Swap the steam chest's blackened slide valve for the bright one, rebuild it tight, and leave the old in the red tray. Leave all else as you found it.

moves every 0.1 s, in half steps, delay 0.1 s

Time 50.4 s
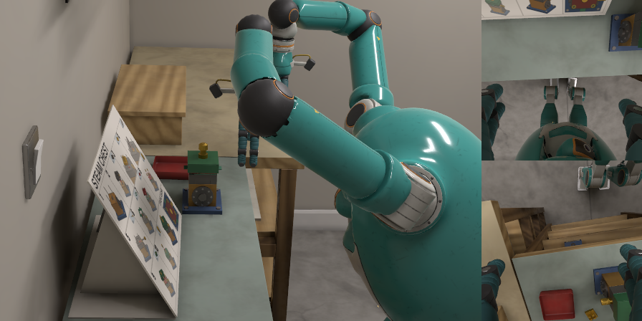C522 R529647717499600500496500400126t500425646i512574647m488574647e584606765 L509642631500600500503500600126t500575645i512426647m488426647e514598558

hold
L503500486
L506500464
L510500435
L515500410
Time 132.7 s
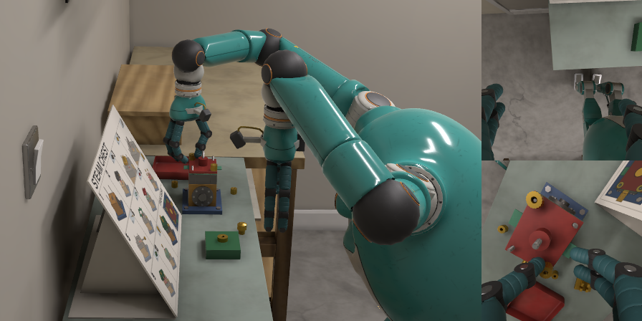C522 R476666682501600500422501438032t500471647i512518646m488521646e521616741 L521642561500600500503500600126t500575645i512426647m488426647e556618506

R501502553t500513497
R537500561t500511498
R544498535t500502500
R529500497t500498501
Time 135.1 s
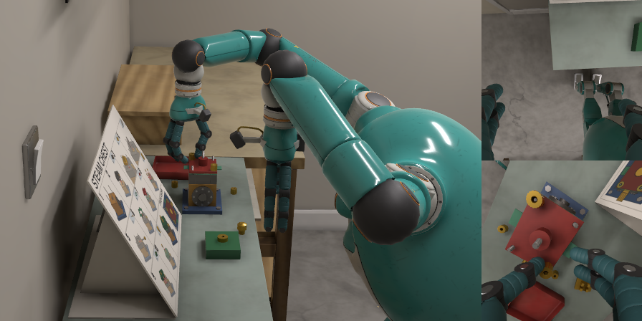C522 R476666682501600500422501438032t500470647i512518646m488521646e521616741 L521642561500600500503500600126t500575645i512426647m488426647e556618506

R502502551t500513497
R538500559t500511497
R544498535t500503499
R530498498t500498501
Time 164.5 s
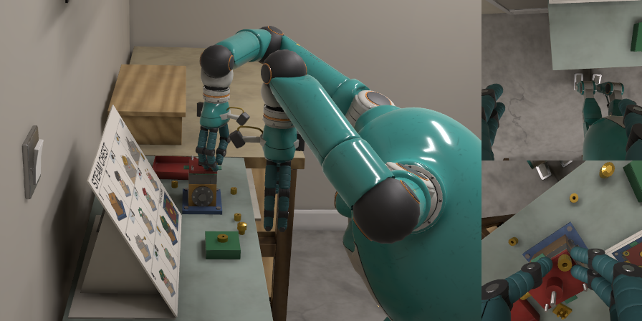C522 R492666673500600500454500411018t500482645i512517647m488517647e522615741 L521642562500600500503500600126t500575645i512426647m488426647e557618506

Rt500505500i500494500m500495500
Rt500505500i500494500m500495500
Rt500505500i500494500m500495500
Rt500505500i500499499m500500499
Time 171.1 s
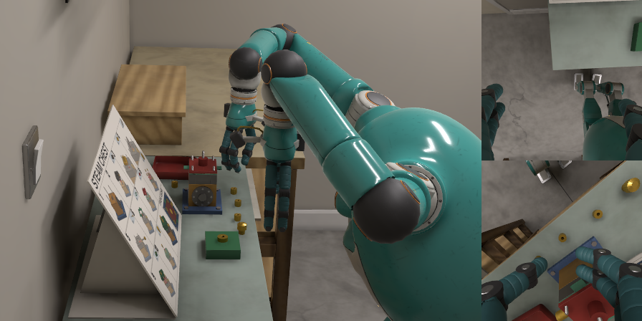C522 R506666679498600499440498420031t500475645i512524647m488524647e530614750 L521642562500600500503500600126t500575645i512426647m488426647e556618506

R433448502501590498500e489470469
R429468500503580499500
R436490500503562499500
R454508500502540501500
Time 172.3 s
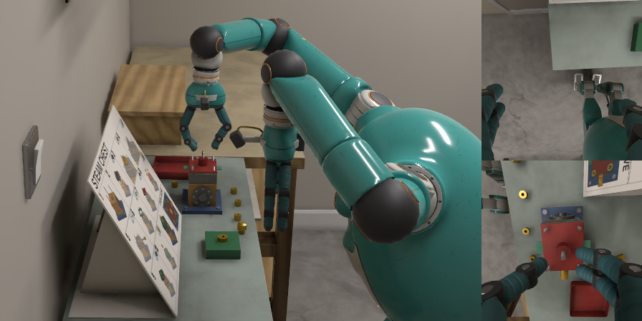C522 R486658679500600500400500493031t500475645i512524647m488524647e525610742 L521642562500600500503500600126t500575645i512426647m488426647e556618506

R502534501
R500530500
R501524498
R500516500
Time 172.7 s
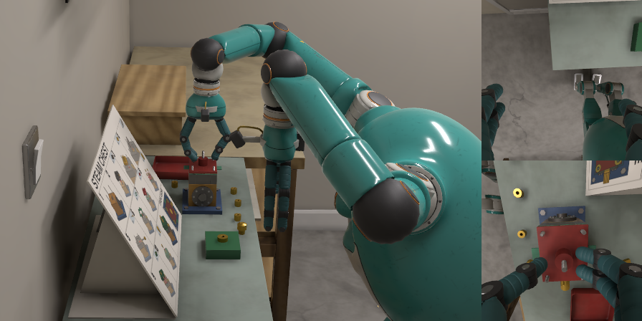C522 R486665680499600499400499493031t500475645i512524647m488524647e525612743 L521642562500600500503500600126t500575645i512426647m488426647e556618506

hold
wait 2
Rt500505500i500495500m500495500
hold
Rt500505500i500495500m500495500
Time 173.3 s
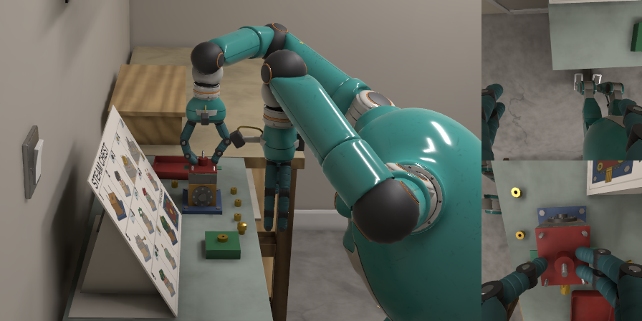C522 R486666680499600499400499493030t500476645i512523647m488523647e525613744 L521642562500600500503500600126t500575645i512426647m488426647e556618506

Rt500505500i500495500m500495500
Rt500505500i500495500m500495500
Rt500505500i500495500m500495500
Rt500505500i500495500m500499500
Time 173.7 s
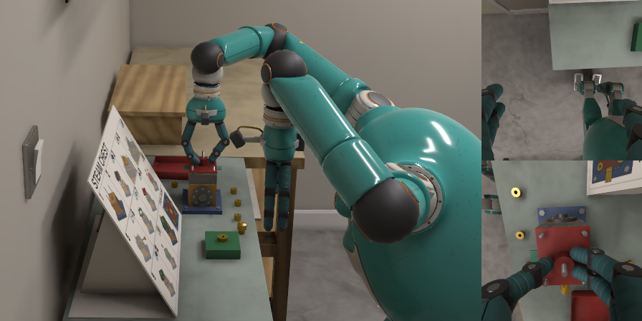C522 R486666680499600499400499493017t500483645i512517647m488517647e525613744 L521642562500600500503500600126t500575645i512426647m488426647e556618506

Rt500503499i500498499m500497499
Rt500509496i500493497m500492497
Rt500514493i500489495m500487495
Rt500515493i500488495m500486495
Rt500515493i500488495
R500496500
R500490500
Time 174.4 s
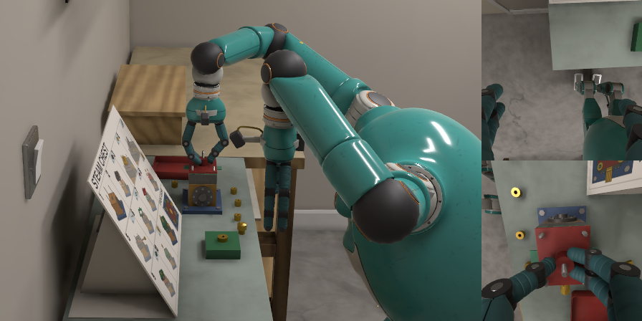C522 R486666680499600499400499493012t500486645i512514646m488515647e525613744 L521642562500600500503500600126t500575645i512426647m488426647e556618506

R500484500e504490497
R501482498e505486496
R501482498
R500482500
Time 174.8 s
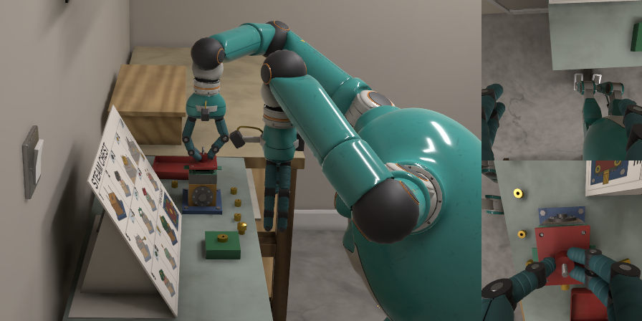C522 R486663679499600499400499493012t500486645i512514646m488515647e525612743 L521642562500600500503500600126t500575645i512426647m488426647e556618506

R499480497
R502480492
R503484474
R504492450
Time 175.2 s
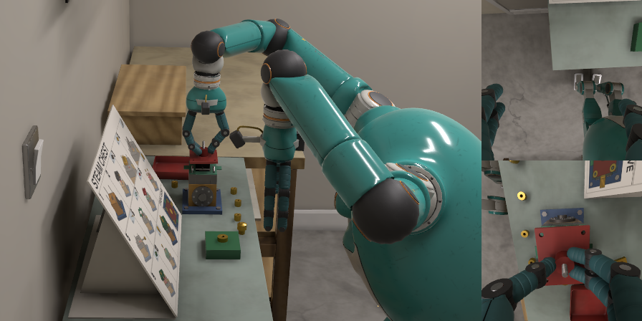C522 R486659678499600499400499493012t500486645i512514646m488515647e525610742 L521642562500600500503500600126t500575645i512426647m488426647e556618506

R506498430
R509498421
R509502430e475486445
R506508451500500500500
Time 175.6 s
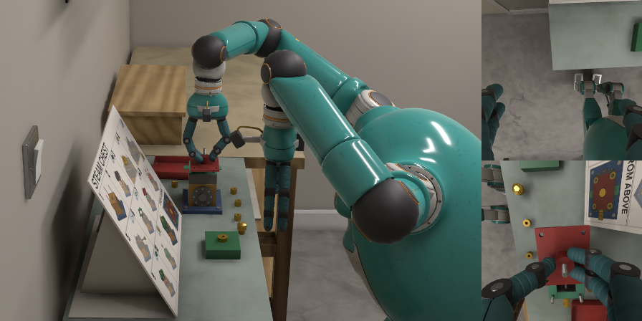C522 R488659663499600499400499493012t500486645i512514646m488515647e519608732 L520642562500600500503500600126t500575645i512426647m488426647e556618506

R505526466
R506552469
R505574466
R504586463501500498500e474530472
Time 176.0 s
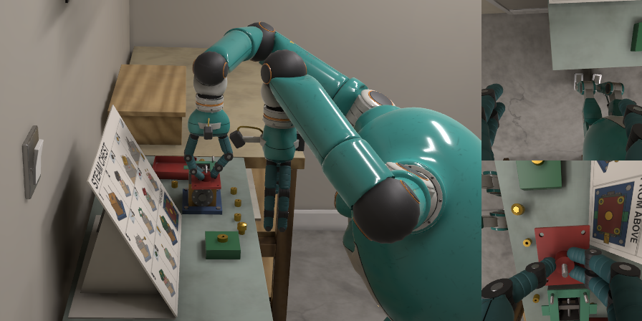C522 R489667655499600500400499493012t500486645i512514646m488515647e515609725 L521642562500600500503500600126t500575645i512426647m488426647e557618506

R504586468e475530471
R504576475e479532480
R503554486e487524491
R502532496
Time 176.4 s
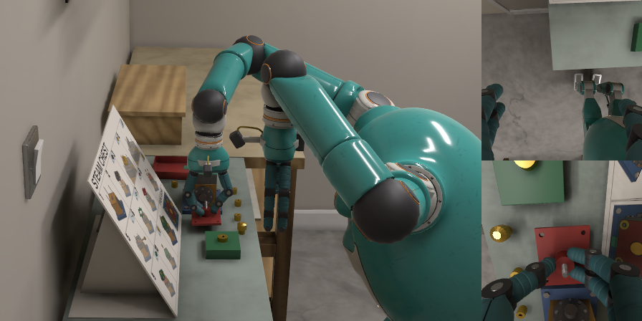C522 R489685648500600500400500493012t500486645i512514646m488515647e510616719 L520642562500600500503500600126t500575645i512426647m488426647e556618506

R500516500
R500510500
R500504500
R500502500
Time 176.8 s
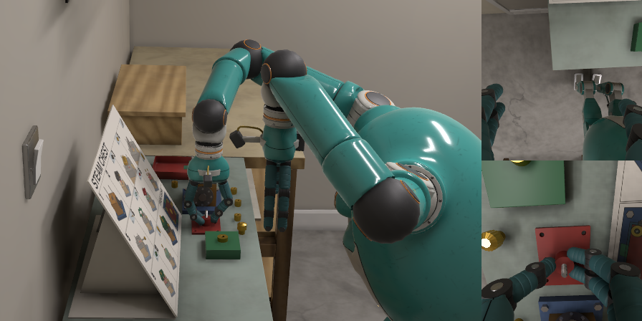C522 R489689648500600500400500493012t500486645i512514646m488515647e509619719 L521642562500600500503500600126t500575645i512426647m488426647e557618506

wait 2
R500504500t500508497i500494498m500493497
Rt500499500i500499500m500499500
Rt500499500i500502500m500502500
Rt500498500i500503500m500503500
Rt500497500i500504500m500504500
Rt500492500i500508500m500508500
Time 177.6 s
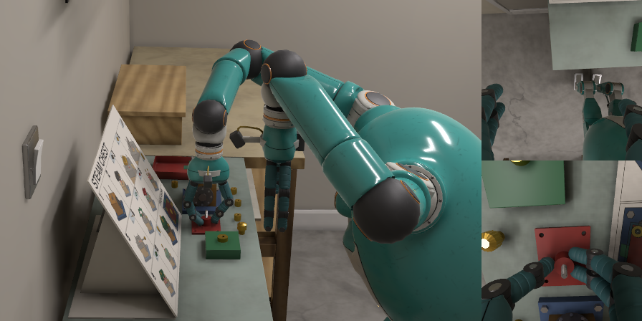C522 R489690648500600500400500493017t500483645i512517646m488517647e509619719 L521642562500600500503500600126t500575645i512426647m488426647e557618506

hold
Rm500504500
hold
hold
R500490500
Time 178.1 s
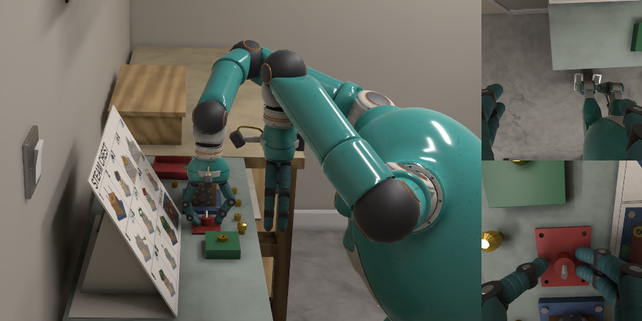C522 R489690648500600500400500493031t500476645i512524646m488524647e508619719 L521642562500600500503500600126t500575645i512426647m488426647e557618506

R500472500
R500460500
R500460500
R500470500
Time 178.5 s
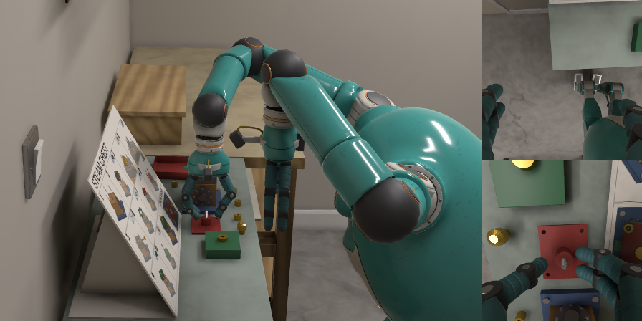C522 R489685648500600500400500493031t500475645i512524646m488524647e509617719 L521642562500600500503500600126t500575645i512426647m488426647e557618506

hold
hold
R500500500
hold
R498490508t500501500m500499500
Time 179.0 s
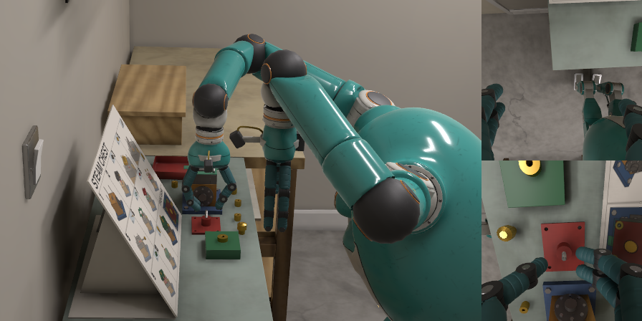C522 R489681648500600500400500493031t500475645i512524646m488524647e510615719 L521642562500600500503500600126t500575645i512426647m488426647e557618506

R497474521t500506498i500496499m500495498
R495454538t500501500i500499500m500498500e522480535
R493434555t500506498i500495499m500494498e533472545
R491426570t500499501i500499501m500500501e538474555
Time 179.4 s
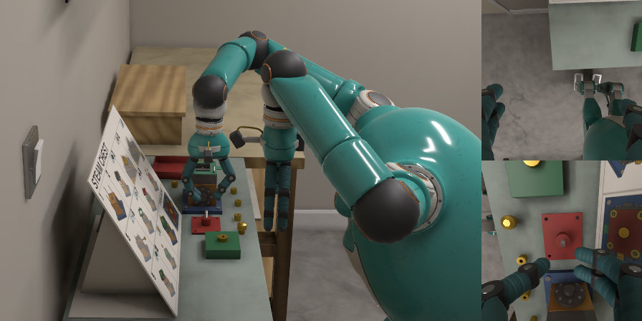C522 R489675653500600500400500493026t500479644i512522646m488521646e512613723 L521642562500600500503500600126t500575645i512426647m488426647e556618506

R490434581t500503500i500498500m500498500e539482558
R490454590t500498501i500501501m500502501e541494563
R489480601e542506566
R489496603t500498501e543514567
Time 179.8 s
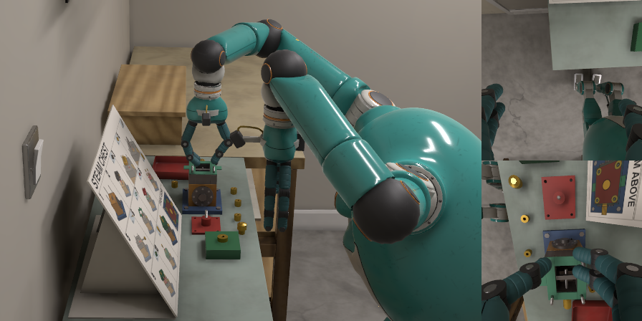C522 R487661670500600500400500493023t500480645i512521646m488520646e521609736 L521642562500600500503500600126t500575645i512426647m488426647e556618506

R489502601e543516560
R491512584e536516547
R494524558
R496532532
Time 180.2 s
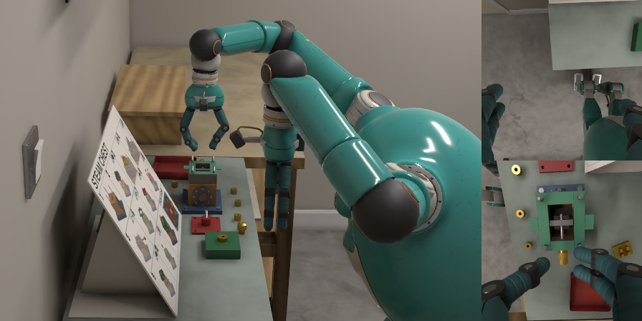C522 R485662691500600500400500493026t500478646i512521647m488521646e531613749 L521642562500600500503500600126t500575645i512426647m488426647e556618506

R497536514
R500528504
hold
R500502500
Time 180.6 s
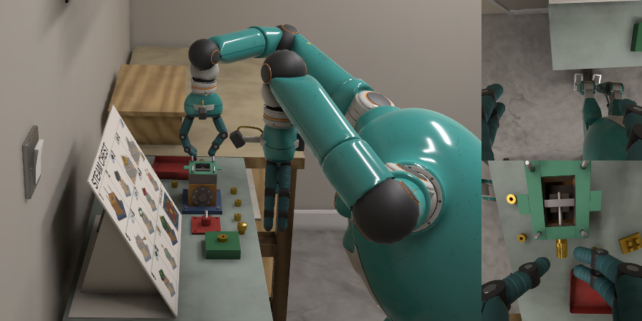C522 R484669696500600500400500493026t500478646i512521647m488521646e532616753 L521642562500600500503500600126t500575645i512426647m488426647e556618506

hold
hold
R498506499500500487500
R496512498501500473500
R493518496503500461500
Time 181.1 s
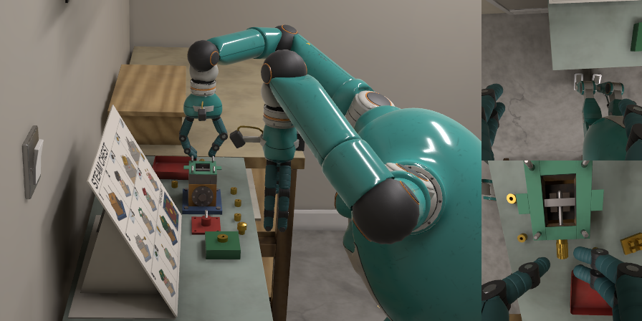C522 R484669696504600500400504493026t500478646i512521647m488521646e531616752 L521642562500600500503500600126t500575645i512426647m488426647e556618506

R493520496503500452500
R495518497504502459500
R496514498504502472500
R498506499500500487500
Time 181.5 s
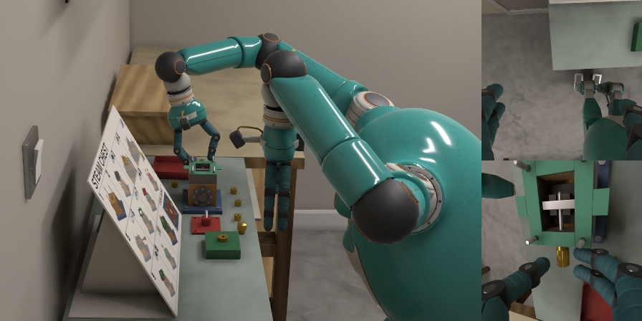C522 R483673695534594502406534494026t500478646i512521647m488521646e520620742 L520642562500600500503500600126t500575645i512426647m488426647e556618506

R500502500
R500500500500500500500
Re501494498
hold
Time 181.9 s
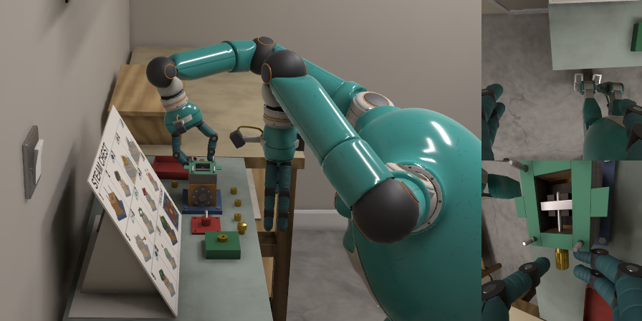C522 R483674695540592502409540494026t500478646i512521647m488521646e518621740 L521642562500600500503500600126t500575645i512426647m488426647e556618506

hold
Rt500504500i500496500m500496500
Rt500505500i500495500m500495500
Rt500505500i500495500
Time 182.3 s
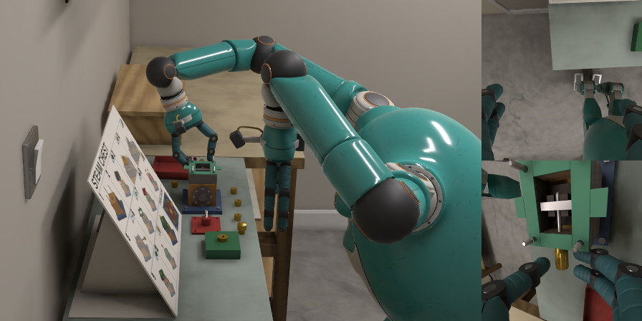C522 R483674695540592502409540494025t500479646i512521647m488520646e518621740 L521642562500600500503500600126t500575645i512426647m488426647e556618506

Rt500505500i500495500m500495500
Rt500505500i500495500m500495500
Rt500505500i500495500m500495500
Rt500501500i500499500m500495500
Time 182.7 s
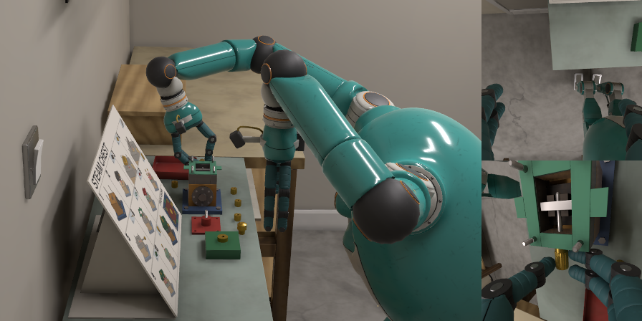C522 R483674695540592502409540494013t500485646i512515647m488514647e518621740 L521642562500600500503500600126t500575645i512426647m488426647e556618506

Rm500495500
Rt500500499i500500499m500495500
Rm500495500
Rt500502499i500498499m500500499
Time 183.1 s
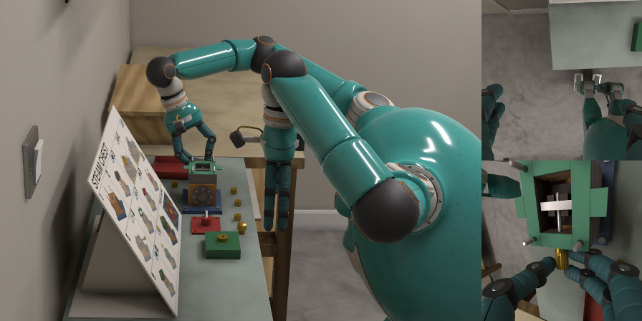C522 R483674695540592502409540494010t500485646i512515647m488509647e518621740 L521642562500600500503500600126t500575645i512426647m488426647e556618506

Rt500513495i500490497m500492496
Rt500520491i500484494m500487494
Rt500516493i500487495m500491496
Rt500517492i500483493
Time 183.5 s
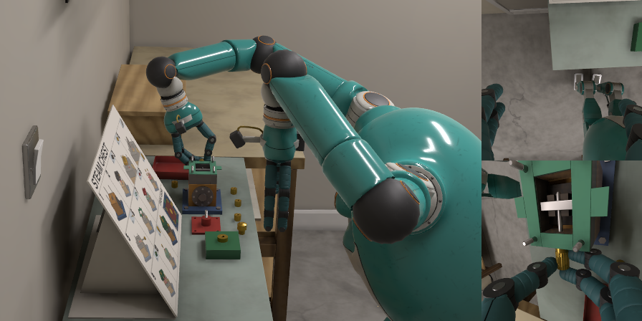C522 R483674695540592502409540494003t500488645i512514647m488502644e518621740 L521642562500600500503500600126t500575645i512426647m488426647e556618506

Rt500520489i500480491
R500500500501500503500t500523487i500477489m500497498
R500500500499500515500t500526485i500475488m500495498
R502498501498498529500t500527484i500473487m500488493
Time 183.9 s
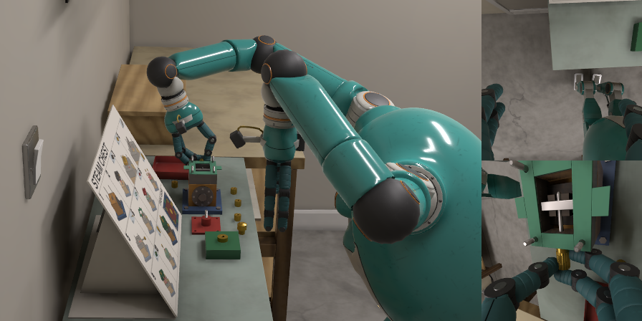C522 R484674695540592503408540495000t500489644i512515647m488498642e519620740 L521642562500600500503500600126t500575645i512426647m488426647e556618506

R502498501498498538500t500528483i500472486m500488493
R502500501497500539500i500470485m500489493
R500500500496500537500i500469484
R500500500496498537500
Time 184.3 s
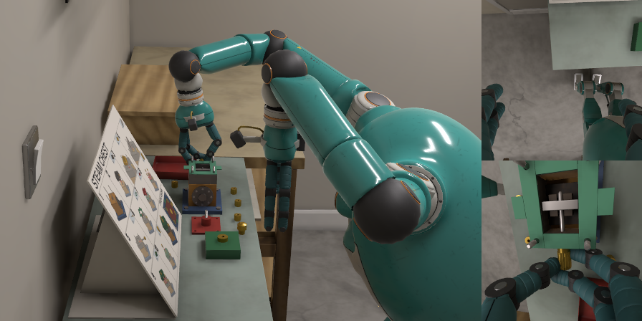C522 R484674695516599502401516494000t500491644i512516647m488494640e526618748 L521642562500600500503500600126t500575645i512426647m488426647e556618506

R500500500495498538500e543494535
R500500500497498539500
R498500499497500539500t500525485i500468482
R498500499495500538500
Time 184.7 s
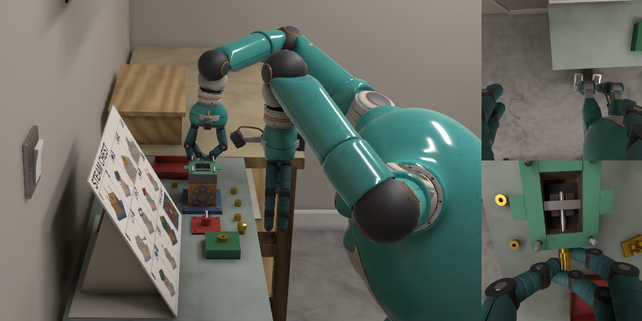C522 R485674695489599500401489494000t500492643i512516648m488494640e535617756 L521642562500600500503500600126t500575645i512426647m488426647e556618506

R498498499495498538500
R498498499497498535500
R496498498497498523500
R496496498
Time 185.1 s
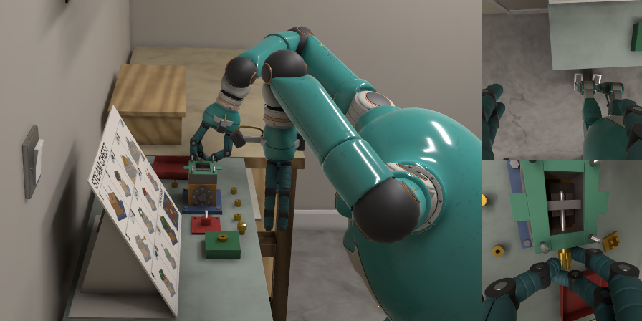C522 R485674696463593498407463495000t500491643i512516648m488494640e543618762 L521642562500600500503500600126t500575645i512426647m488426647e556618506

Rt500524486i500467481
hold
Rt500519491i500474487m500493496
Rt500507498i500491497m500498499
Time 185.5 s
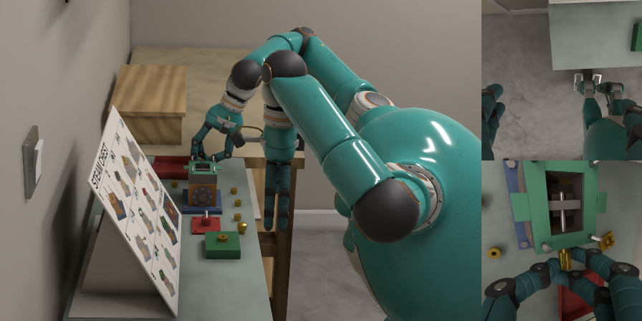C522 R485674696460591498409460495000t500491643i512516648m488494640e544619762 L521642562500600500503500600126t500575645i512426647m488426647e556618506

Rt500499500i500501500m500501500
Rt500499499i500502500m500502500
Rt500498499i500504500m500504500
Rt500498499i500505499m500505500
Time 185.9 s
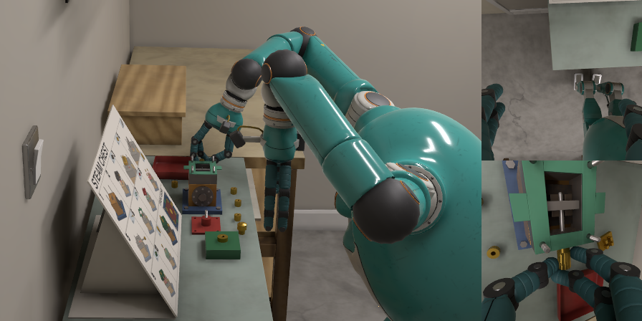C522 R485674695459591497409459495001t500488644i512518648m488495640e544619763 L521642562500600500503500600126t500575645i512426647m488426647e556618506

Rt500490500i500505499m500519504
Rt500488501i500502499m500524506
Rt500491501m500526506
Rt500498502m500521505
